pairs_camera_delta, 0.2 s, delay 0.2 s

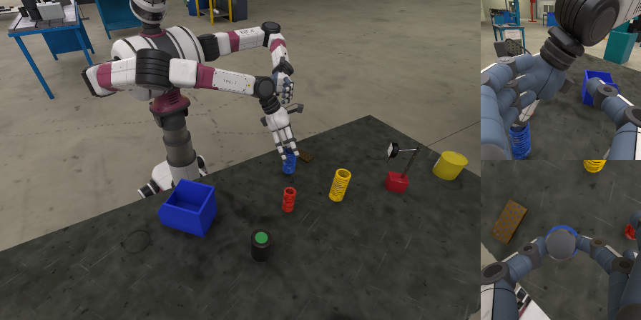R 185 -67 907, 52 70 49, -19 66 -73, 24, tips 0 -21 144, 23 78 145, 0 20 146, -23 80 144. L 122 -238 902, -26 61 -74, -97 -15 21, 56, tips 0 38 145, 23 -36 146, 0 -36 146, -23 -36 146. Camera 728, -3 -75 -66

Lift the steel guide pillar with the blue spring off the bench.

R: position x=-29 y=-34 z=-34 rotation rx=-0.2 ry=-3.5 rz=-3.0 grip=-15 thumb thumb_x=+0 thumb_y=+30 thumb_z=-14 index index_x=+0 index_y=+0 index_z=+0 middle middle_x=+0 middle_y=-42 middle_z=-25 ring ring_x=+0 ring_y=-2 ring_z=+1 | L: position x=-1 y=-1 z=+0 rotation rx=+0.0 ry=+0.0 rz=-0.1 grip=+1 thumb thumb_x=+0 thumb_y=+0 thumb_z=+0 index index_x=+0 index_y=+0 index_z=+0 middle middle_x=+0 middle_y=+0 middle_z=+0 ring ring_x=+0 ring_y=+0 ring_z=+0
